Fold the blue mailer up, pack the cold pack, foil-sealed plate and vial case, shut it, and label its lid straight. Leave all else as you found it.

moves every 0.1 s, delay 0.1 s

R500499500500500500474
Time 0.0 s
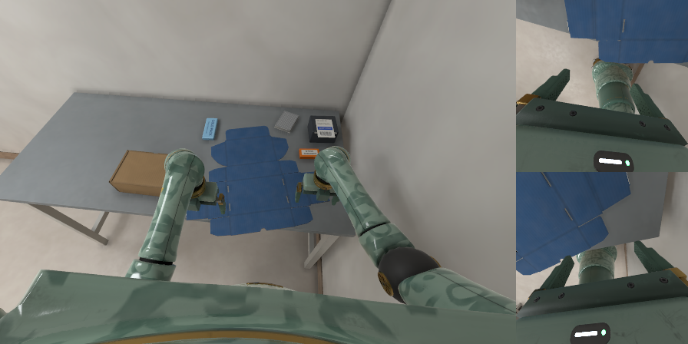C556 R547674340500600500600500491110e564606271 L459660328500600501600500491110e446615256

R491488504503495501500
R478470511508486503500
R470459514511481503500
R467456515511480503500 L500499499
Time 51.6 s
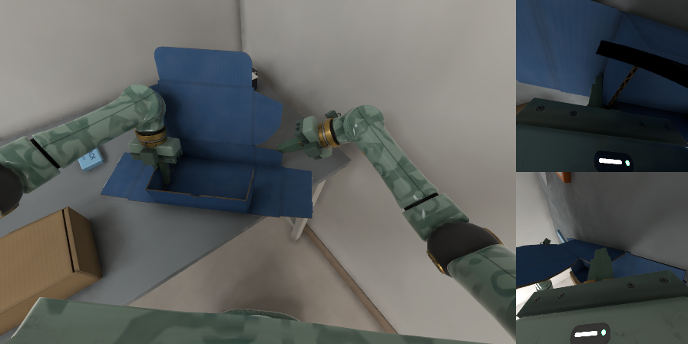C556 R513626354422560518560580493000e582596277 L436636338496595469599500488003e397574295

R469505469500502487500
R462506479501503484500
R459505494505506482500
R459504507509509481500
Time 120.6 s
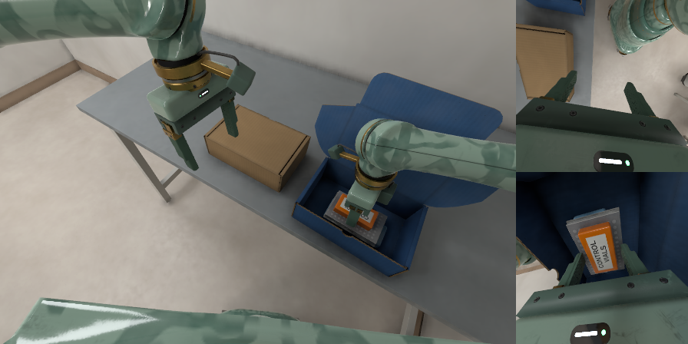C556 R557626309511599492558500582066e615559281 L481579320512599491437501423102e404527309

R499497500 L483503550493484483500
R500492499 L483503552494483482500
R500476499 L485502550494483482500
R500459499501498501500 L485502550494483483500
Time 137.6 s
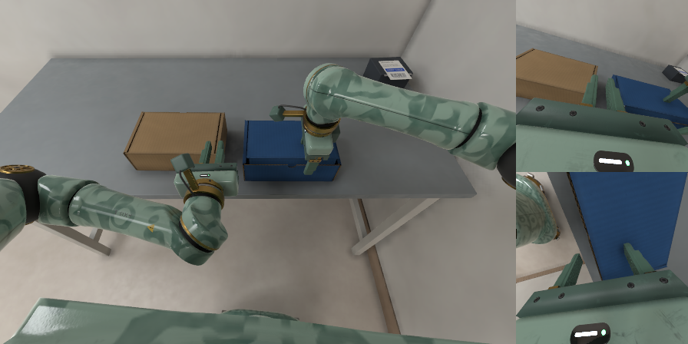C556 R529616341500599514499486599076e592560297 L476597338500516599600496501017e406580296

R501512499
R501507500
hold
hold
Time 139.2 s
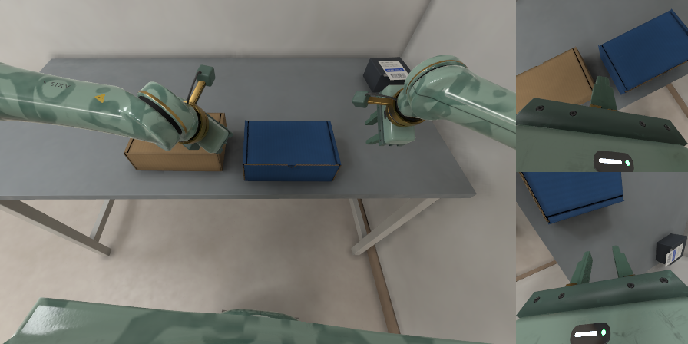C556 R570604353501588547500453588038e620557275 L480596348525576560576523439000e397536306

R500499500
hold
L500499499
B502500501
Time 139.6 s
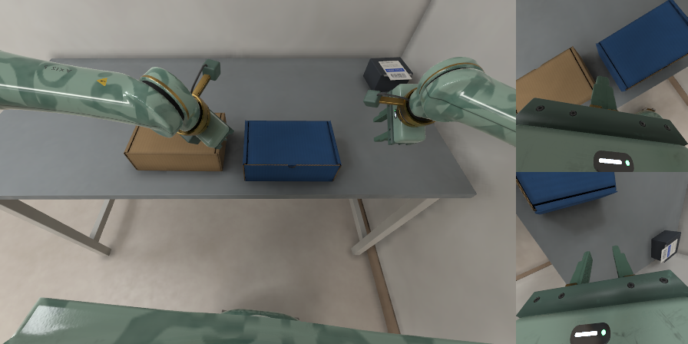C556 R573604354501587549501451587038e622557274 L481596348525578557573523436000e397535306

B506500503
B510500505
B513500507
B516499509
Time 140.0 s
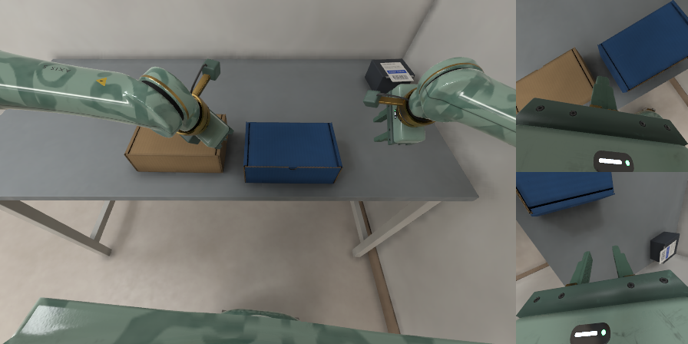C556 R573604354501587549501451587038e622557274 L480595348525578557573524436000e397535306

B519499510
B521500512
B523500513
B524500513
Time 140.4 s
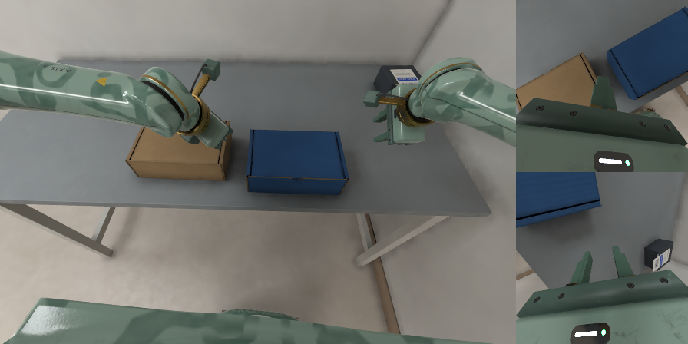C556 R572604354501587549501451587038e621557274 L480595348525578557573524436000e397535306

B524500513
B524500513
B523499512
B521499511
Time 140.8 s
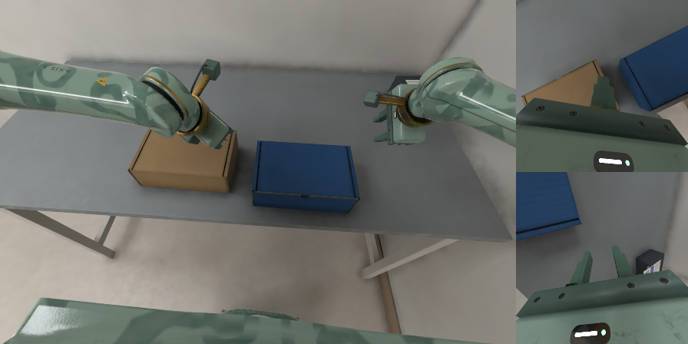C556 R572604354501587549501451587038e622557274 L480595348525578557573524436000e397535306

B519500511
B517500509
B514500507
B509500505
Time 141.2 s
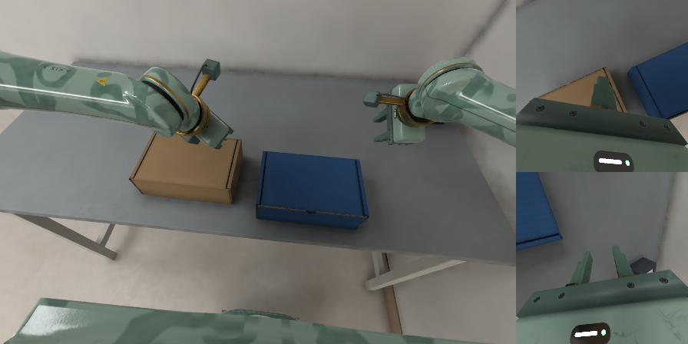C556 R572604354501587549501451587038e622557274 L480595348525578557573524436000e397535306

B506500504
hold
hold
hold
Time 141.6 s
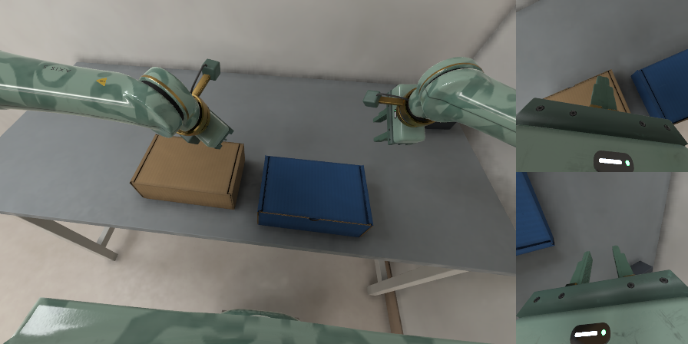C556 R572604354501587549501451587038e622557274 L480595348525578557573523436000e397535306

R504500500501500500500 L500500500499501501500
R522502506506500500500 L501502504493507506500
R542504512511501500500 L503503507486513511500
R552505514513501500500 L505503508483516514500
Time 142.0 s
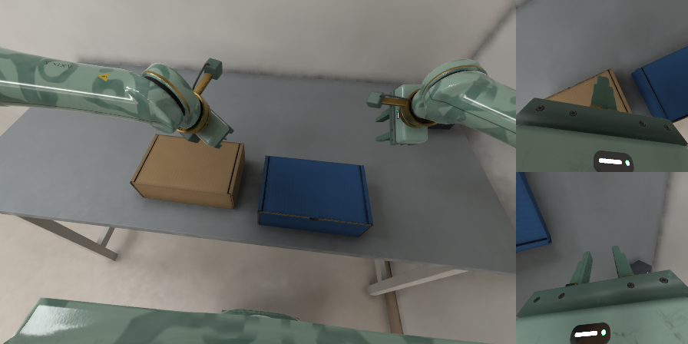C556 R576604355501585552501448585038e624557271 L481596349524581553569523432000e399534307

R553505515514501500500 L505503508483517514500
R553505515514501499500 L503503508482517513500
R552504515514501499500 L503504508482517513500
R552504514514501500500 L504504508483517514500
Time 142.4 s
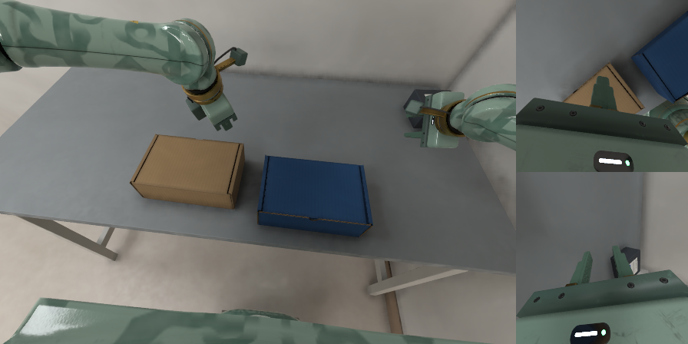C556 R599607362502573568502432573038e629558260 L482598353515596524546515412000e409528312

R553504514515501500500 L504503507484515513500
R554504514515501499500 L503501504490509508500
R552504514514501499500
R545503513512501499500
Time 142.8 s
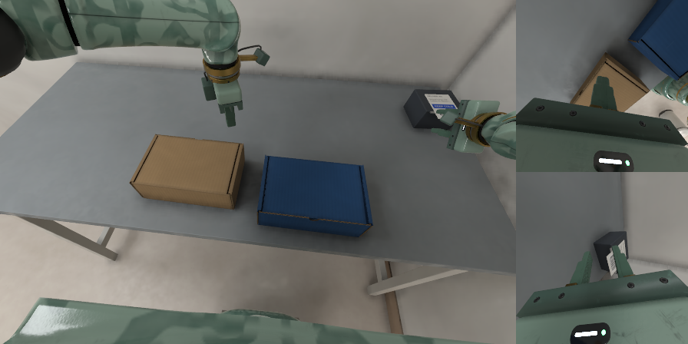C556 R621610368503558581502419558038e631559254 L484599356500600500525500403000e424529316

R538502511510501499500 L499500499500500500500
R531501508509501500500
R524501506507501500500
R514500504
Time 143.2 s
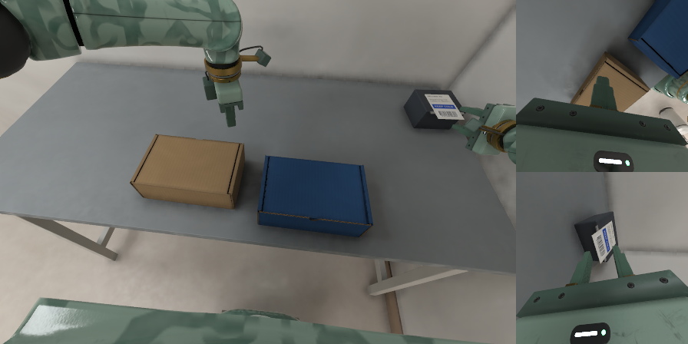C556 R638612373504545589502411545038e630559257 L484599356500600500524500403000e425529316

hold
hold
R500499499
hold
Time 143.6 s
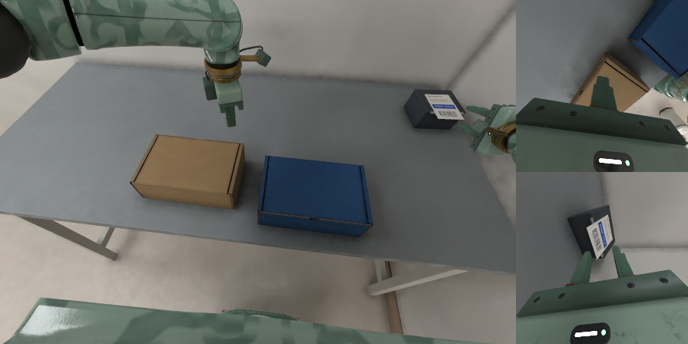C556 R642612374504542590502409542038e630557259 L484599356500600500524500403000e425529317

R500501501500500500496
R500508509
R500514519501500500500
R501514522
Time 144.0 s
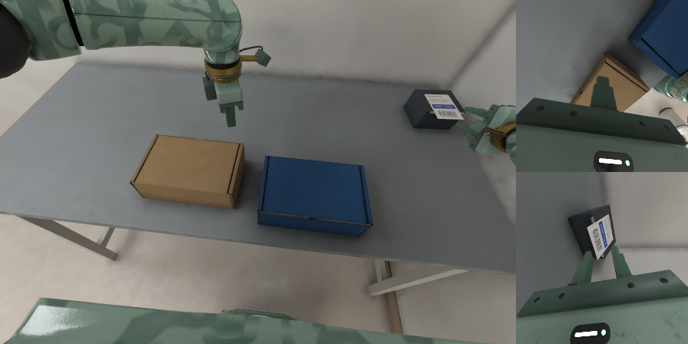C556 R641614376504543590502410543034e628557262 L484599356500600500525500403000e425529317

R502511520
R501505511500500499500
R500501503
hold
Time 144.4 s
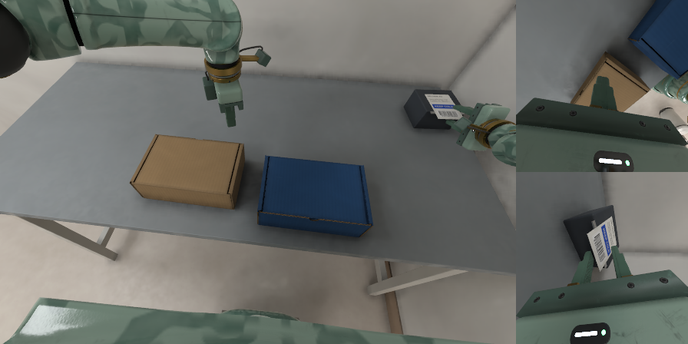C556 R642619383504542591502409542034e621557274 L484599356500600500525500403000e425529316

R501499499500500500466
R500499500
hold
hold
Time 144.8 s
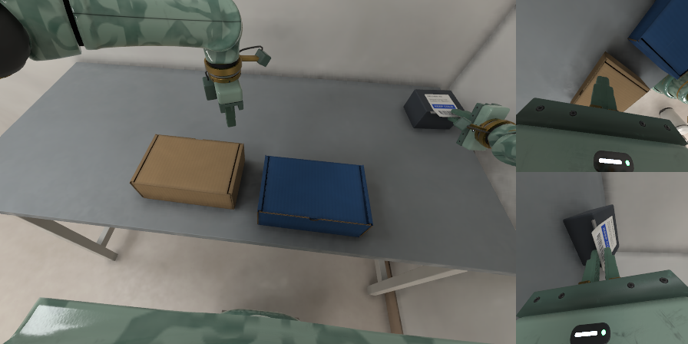C556 R642619384504542591502409542001e621557275 L484599356500600500525500403000e425529316

R499501499
hold
hold
R499501498
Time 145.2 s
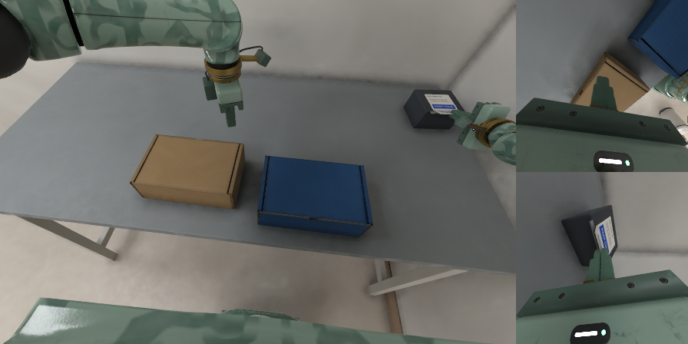C556 R642618384504541591502409541000e621557275 L484599356500600500525500403000e425529317

hold
hold
R499489498
R499477498500501500500
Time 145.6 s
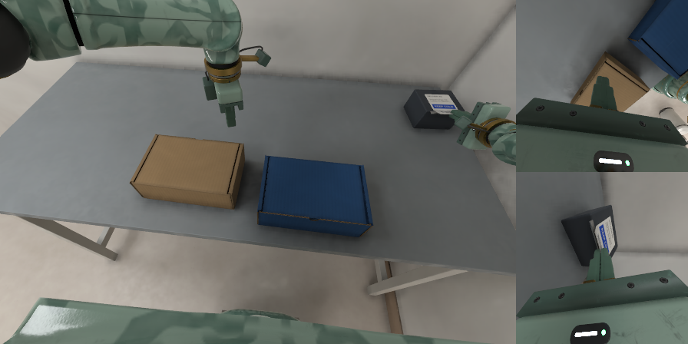C556 R642618384504542591502409542000e621557275 L484599356500600500525500403000e425529316

R499469496502500500500
R498467495504500501500
R493467491505499501500
R486468486505498500500
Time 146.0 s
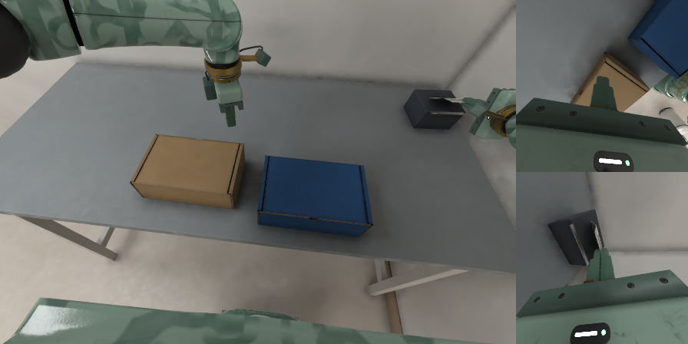C556 R641605383504538592502408538000e626553268 L484599356500600500525500403000e425529317

R473475485503498500500
R461485486501497500500
R453491487501496500500
R443492485501496500500
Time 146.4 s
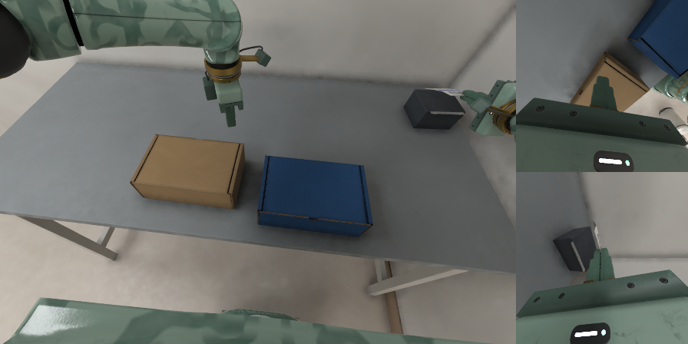C556 R629595376501535594500406535000e630561254 L484599356500600500525500403000e425529317

R437491483500496500500
R436491482500495500500
R435492483500495500500
R435495484500495501500
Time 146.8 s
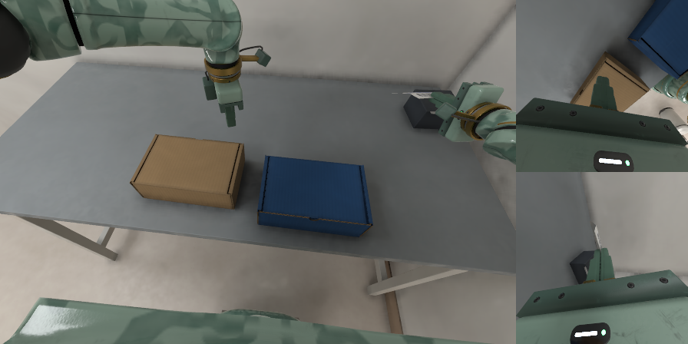C556 R603590369496534594498406534000e629568249 L484599356500600500525500403000e425529317

R434497484500495501500
R434500483500495500500
R435502484499495500500
R435503484499495500500
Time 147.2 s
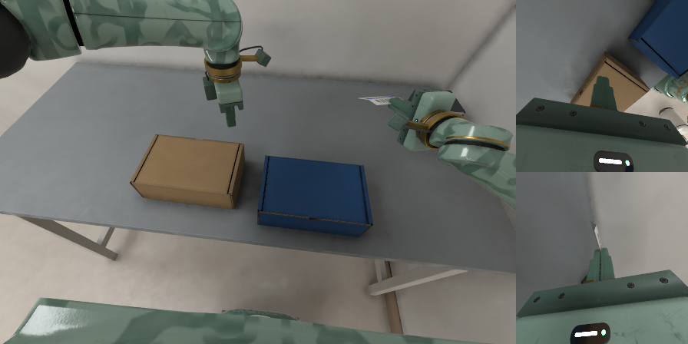C556 R575589361490534594496406534000e624577251 L484599356500600500525500403000e425529317

R434504484500495500500
R435505484500495500500
R434504484500495500500
R435504485500495500500
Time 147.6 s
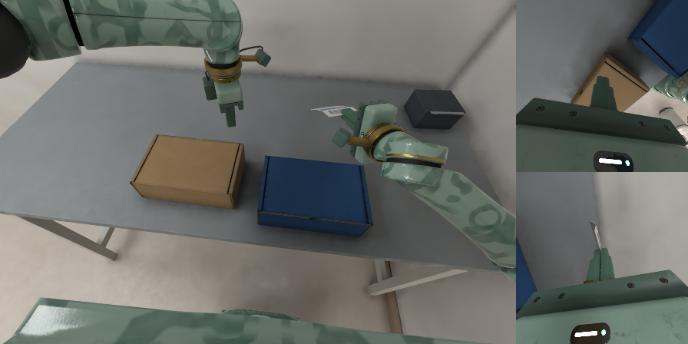C556 R546591354484534593494406534000e611590258 L484599356500600500525500403000e425529317

R436505484500495500500e457522515
R435504484500495500500e455520513
R446503486501496499500e460515510
R471501492
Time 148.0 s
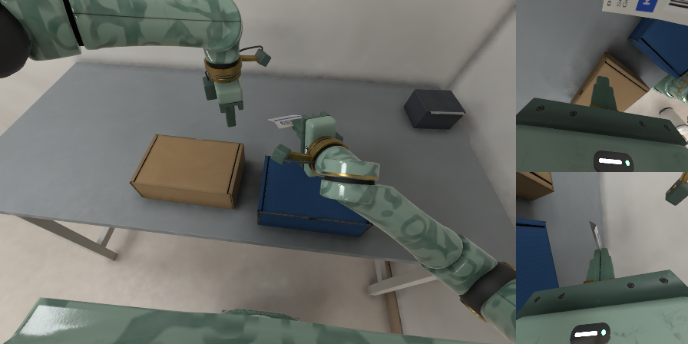C556 R518592348478534591492406533000e591600265 L484599356500600500525500403000e425529317

hold
hold
hold
hold
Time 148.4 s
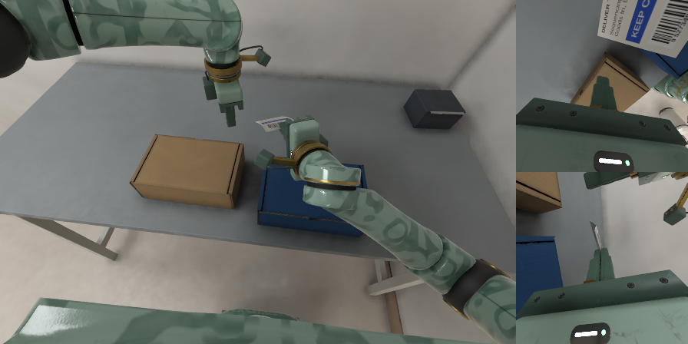C556 R514592347477534591491406533000e586602266 L484599356500600500525500403000e425529317

hold
B497503493
B491509479
B485517463
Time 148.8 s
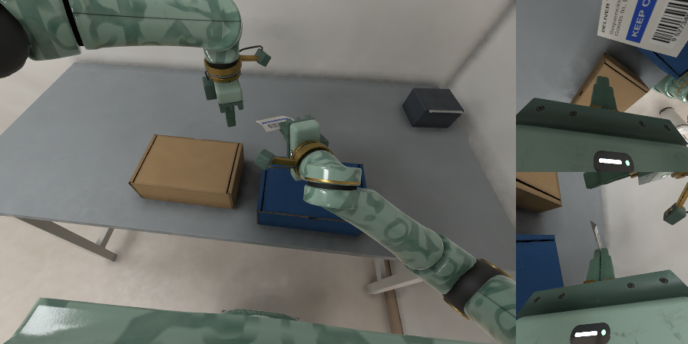C556 R514593346477534591491406533000e586602266 L484599356500600500525500403000e424529316

R499499497500500500500 B479524449
B475529439
R499499499 B473531435
B473531435
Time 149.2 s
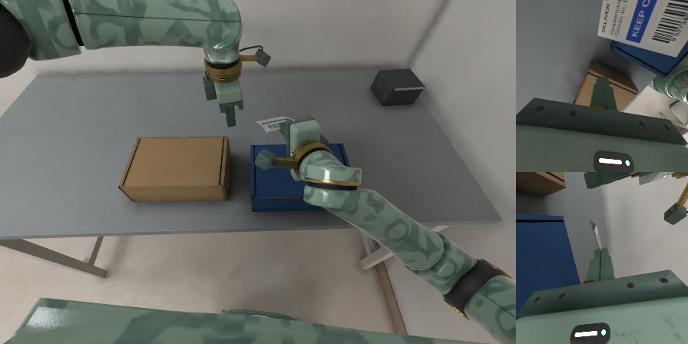C556 R514593347477534591491406533000e586602266 L484599356500600500525500403000e425529317

B476528440
B479524448
B484517462
B491510479
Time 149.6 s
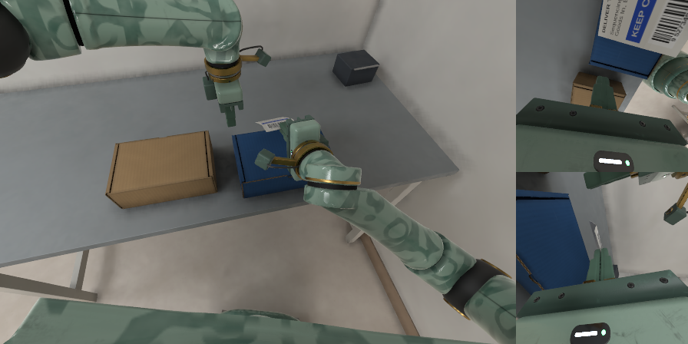C556 R515592347477534591491406533000e587602268 L484599356500600500525500403000e425529317

hold
hold
hold
hold
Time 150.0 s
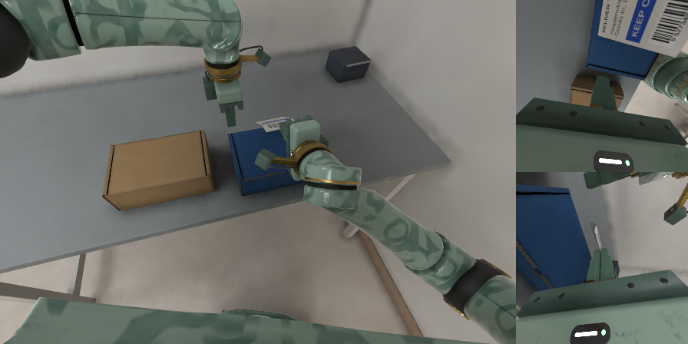C556 R514593347477534591491406533000e586602265 L484599356500600500525500403000e425529316

hold
hold
hold
R503508499 L508503502
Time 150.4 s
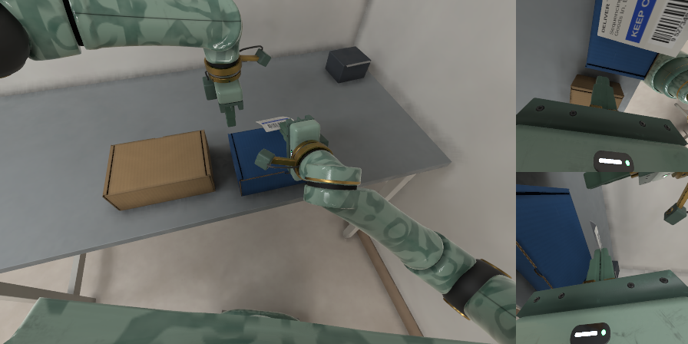C556 R514592347477534591491406533000e586602266 L484599356500600500525500403000e425529316

R505516498500501500500 L517506503
R506519499 L521508504
R506520499500501500500 L520508505
R504520497 L519508505
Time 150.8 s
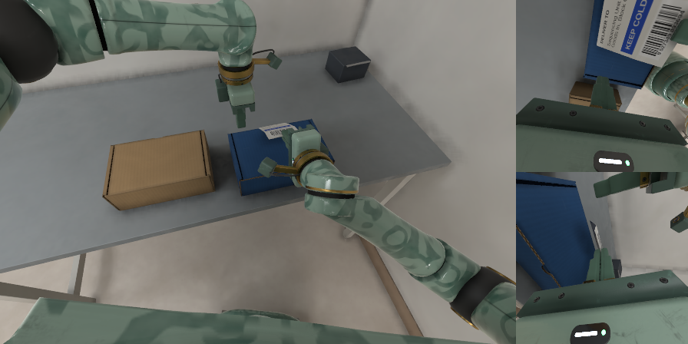C556 R516599346478534591492406533000e588603263 L491602358500600500524500403000e431531318

R502519495 L519507504
R502519493 L519507504
R502519493 L519507505
R502519493 L520509504
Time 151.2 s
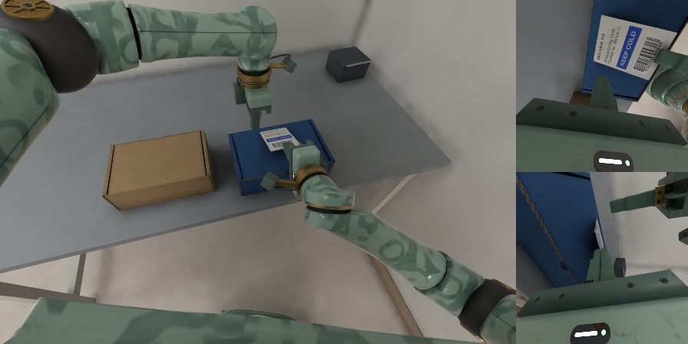C556 R517608344479534592492406533000e590604258 L499605360500600500525500403000e441535318

R501517494 L520511505
R501511497 L521517505
L521522505
L514521503
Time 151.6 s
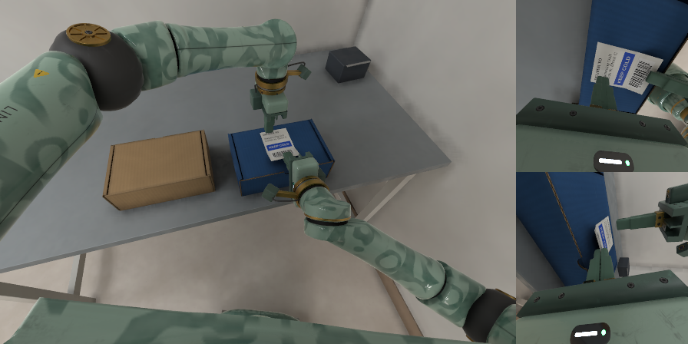C556 R518614343478534592492406533000e591605255 L508612362500600499525500403000e453541317

R500499499 L506516501
L501508500
hold
hold
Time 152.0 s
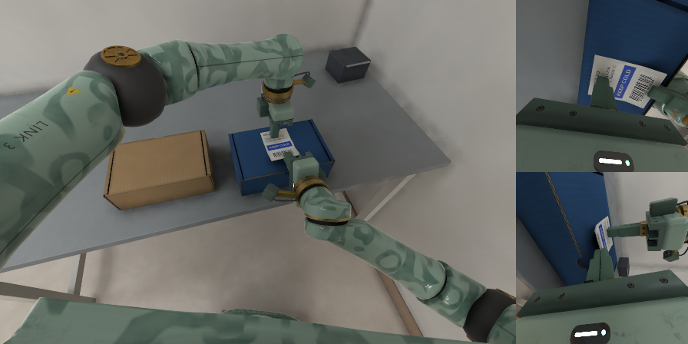C556 R518614343479534592492406533000e591605255 L511617363500600500524500403000e459546316

R500500500499500500513
hold
R500499500500500500500
hold
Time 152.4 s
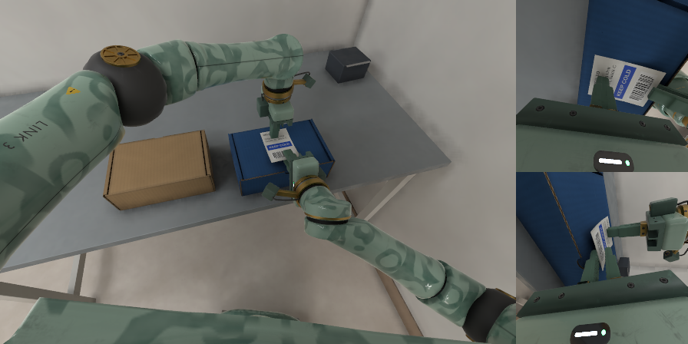C556 R518614343479534592492406533013e591605255 L511617363500600500524500403000e459546316

R501500494
R504499483
R506498475e511500484
R506498473e511500482
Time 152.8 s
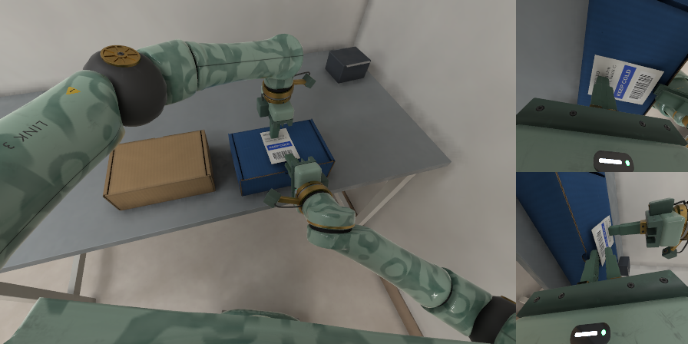C556 R519613338479534591492406533013e592605253 L511617363500600500524500403000e459546316

R506505476e509500482
R505515483 L500503500
R502521494 L502503495
R499523505 L504503485
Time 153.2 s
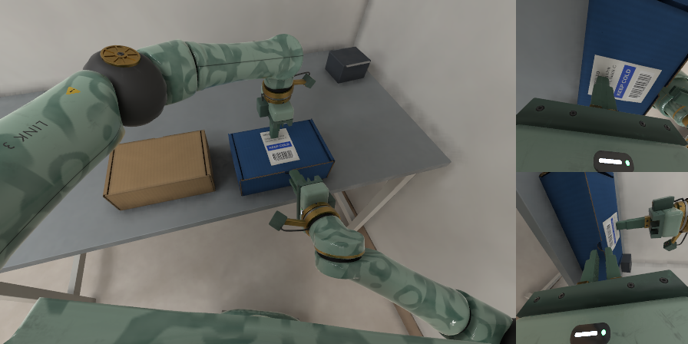C556 R521617329479534591492406533013e596605245 L511617363499600500525501403000e459546316

R499517508 L506504476e488492503
R500508504 L506504471
R500503502 L506504471
L507504472
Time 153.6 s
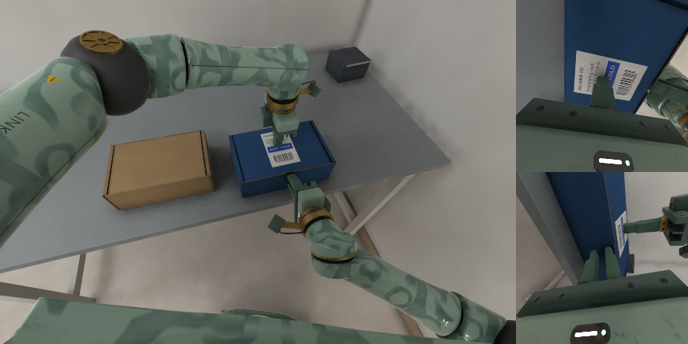C556 R521623331478534592492406533013e595606244 L513617354500600502525502403000e454542317

L506504472
L506504471
L505504477
L503503486
